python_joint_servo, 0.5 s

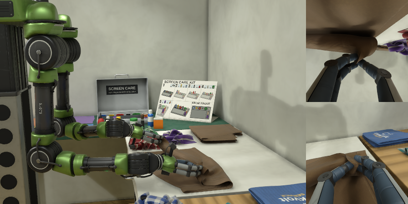R joints 14 -11 104 74 -46 21, 605 -262 859, 96 -17 -23, -17 -98 0, 0, tips 0 -14 143, 12 1 147, -12 1 145. L joints -43 -12 113 -74 -88 -25, 513 85 888, 94 0 -34, 0 100 0, 0, tips 0 7 145, 12 -6 145, -12 -3 147. Torso joints 568. Base. Camera 288 -1420 1326, 13 98 -17, 99 -13 -2
right.servo_j([0.239, -0.199, 1.809, 1.285, -0.801, 0.375])
right.gripper.move(0.000)
right.move_thumb(0.000, -0.014, 0.143)
right.move_index(0.012, 0.001, 0.147)
right.move_middle(-0.012, 0.001, 0.145)
left.servo_j([-0.752, -0.206, 1.971, -1.294, -1.538, -0.437])
left.gripper.move(0.000)
left.move_thumb(0.000, 0.007, 0.145)
left.move_index(0.012, -0.006, 0.145)
left.move_middle(-0.012, -0.003, 0.147)
torso.move(0.568)
base.move(0.000, 0.000, 0.000)

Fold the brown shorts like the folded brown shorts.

right.servo_j([0.288, -0.242, 1.852, 1.212, -0.916, 0.474])
right.move_thumb(0.000, 0.015, 0.127)
right.move_index(0.012, -0.025, 0.130)
right.move_middle(-0.012, -0.021, 0.131)
left.servo_j([-0.811, -0.254, 2.023, -1.150, -1.679, -0.563])
left.move_thumb(0.000, -0.024, 0.124)
left.move_index(0.012, 0.016, 0.133)
left.move_middle(-0.012, 0.025, 0.131)
